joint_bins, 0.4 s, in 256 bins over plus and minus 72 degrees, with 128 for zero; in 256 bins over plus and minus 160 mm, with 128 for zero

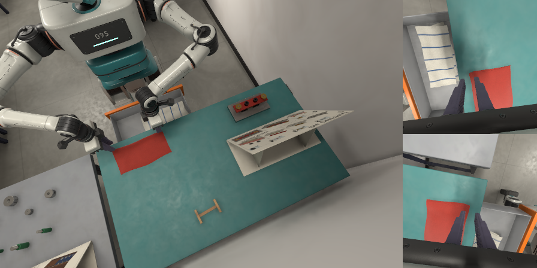R joints 92 49 -101 109 -89 76 -32, 436 -192 906, 1 9 -100, -100 -3 -1, 24. L joints 94 23 -103 98 -87 74 -14, 439 41 906, 1 -9 -100, 100 3 0, 24. Torso joints 382. Base. Camera 858 108 1758, -33 12 -94, 41 91 -2

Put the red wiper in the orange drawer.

130 118 130 126 128 132 112 49 130 128 129 117 132 133 141 47 128 128 128 128
